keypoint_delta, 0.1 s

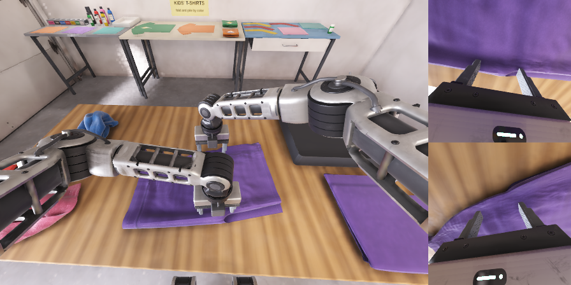R -8 480 380, 0 100 0, 100 0 7, 79. L 7 480 168, 0 100 0, 100 0 6, 80. Base. Head 0 48. Camera 520, 0 74 67, 100 0 0

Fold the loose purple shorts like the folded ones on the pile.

R500506500 L500506500 B500500500
